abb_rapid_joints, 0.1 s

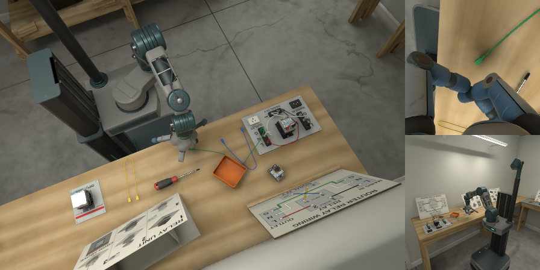R joints -28 113 28 97 11 58 26, 198 -316 906, -11 6 -99, -52 -86 0, 16, tips 0 -17 127, -19 0 133, 0 17 128, -129 0 133. Torso joints 575. Base. Camera 193 -740 1996, 8 38 -92, 92 -38 -7
MoveAbsJ [-28.2,113.4,28.4,96.7,11.3,58.4,26.3], vmax, fine, tool0;
g_MoveTo 15.5;
Set_thumb [0.0,-17.2,127.2];
Set_index [-18.7,0.0,133.5];
Set_middle [0.0,17.4,127.5];
Set_ring [-128.6,0.0,133.4];
Set_torso [574.9];
Set_base [0.0,0.0,0.0];

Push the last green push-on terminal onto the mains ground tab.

MoveAbsJ [-28.3,113.0,29.1,96.8,11.1,57.7,27.1], vmax, fine, tool0;
g_MoveTo 14.9;
Set_thumb [0.0,-17.1,127.3];
Set_index [-21.6,0.0,127.5];
Set_middle [0.0,17.1,127.0];
Set_ring [-128.9,0.0,133.2];
